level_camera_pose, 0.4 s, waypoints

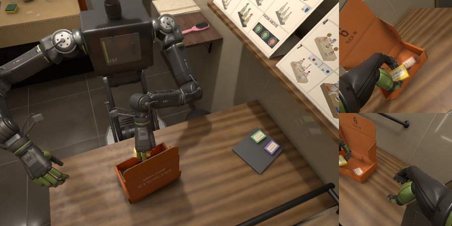R -364 742 284, 36 93 7, 54 -14 -83, 50, tips 15 14 124, 21 79 125, 4 79 125, -12 80 122, -27 81 109. L -92 806 390, 0 100 1, -13 -1 99, 39, tips 15 -18 124, 24 -72 125, 6 -73 125, -10 -42 56, -22 -41 51. Base. Camera 1734, 2 81 59, 100 -3 0
R409685321536593507554486417050t500500500i500500500m500500500r500500500l500500500 L477701347500600501487499599039t500500500i500500500m500500500r500500500l500500500 B500500500

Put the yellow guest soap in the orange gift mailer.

Ri501500500m500501500 L469702332499600500487499599025t501487498i499507499m500505498
